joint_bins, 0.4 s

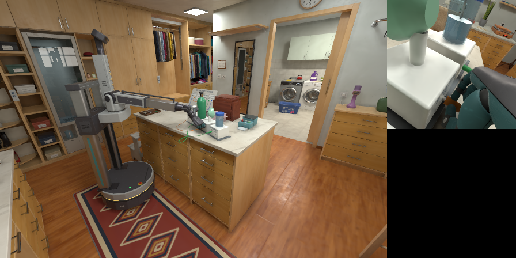R joints 18 83 263 -15 -44 54, 876 -284 915, 29 18 -94, 52 -85 -1, 0, tips 17 37 104, 19 59 103, 7 32 70, -8 29 64, -17 31 56. Torso joints 688. Base. Camera 687 -1610 1475, 7 92 -39, 100 -9 -3

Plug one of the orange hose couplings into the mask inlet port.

127 128 130 129 129 128 0 128 128 128 128 128 128 128 128 128 128 128 128 128 128 128 128 128 128 128
